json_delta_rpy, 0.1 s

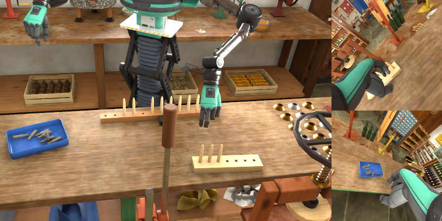R 491 -276 329, 0 0 -100, 99 14 0, 19, tips 15 23 125, 15 70 125, 6 44 74, -10 41 66, -21 39 59. L 503 442 158, -3 1 -100, -96 -28 3, 31, tips 15 -24 124, 23 -69 125, 6 -70 125, -10 -40 66, -21 -39 60. Base. Camera 1486 614 913, -77 -25 -59, -35 93 6

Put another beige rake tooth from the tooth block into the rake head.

{"left": {"position": {"x": 13.0, "y": 19.9, "z": 0.7}, "rotation": {"roll": -0.1, "pitch": -0.5, "yaw": 2.4}}}
